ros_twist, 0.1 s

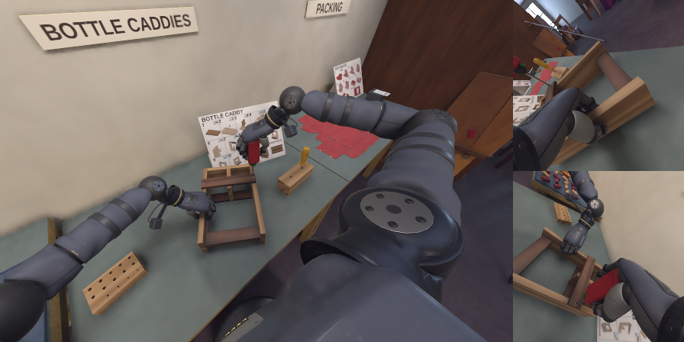R 460 -333 271, 8 -1 -100, 59 80 3, 35, tips 6 22 122, 22 70 125, 5 75 125, -12 77 122, -28 88 110. L 476 -101 79, 5 -3 -100, 53 85 0, 13, tips 15 -32 124, 21 -60 126, 4 -60 126, -13 -60 122, -28 -60 109. Base. Head -40 47. Camera 106 -49 673, 52 -44 -73, -64 -76 0

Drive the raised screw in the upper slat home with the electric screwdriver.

right_twist: {linear: {x: 0.000, y: 0.000, z: 0.000}, angular: {x: 0.00, y: 0.00, z: 0.00}}
right_gripper: {position: 0.020}
right_thumb: {thumb_x: 0.000, thumb_y: 0.000, thumb_z: 0.000}
right_index: {index_x: 0.000, index_y: 0.000, index_z: 0.000}
right_middle: {middle_x: 0.000, middle_y: 0.000, middle_z: 0.000}
right_ring: {ring_x: 0.000, ring_y: 0.000, ring_z: 0.000}
right_little: {little_x: 0.000, little_y: 0.000, little_z: 0.000}
left_twist: {linear: {x: 0.000, y: 0.000, z: 0.000}, angular: {x: 0.00, y: 0.00, z: 0.00}}
left_gripper: {position: 0.000}
left_thumb: {thumb_x: 0.000, thumb_y: 0.000, thumb_z: 0.000}
left_index: {index_x: 0.000, index_y: 0.000, index_z: 0.000}
left_middle: {middle_x: 0.000, middle_y: 0.000, middle_z: 0.000}
left_ring: {ring_x: 0.000, ring_y: 0.000, ring_z: 0.000}
left_little: {little_x: 0.000, little_y: 0.000, little_z: 0.000}
cmd_vel: {linear: {x: 0.000, y: 0.000}, angular: {z: 0.00}}
head: {pan: 0.00, tilt: 0.00}
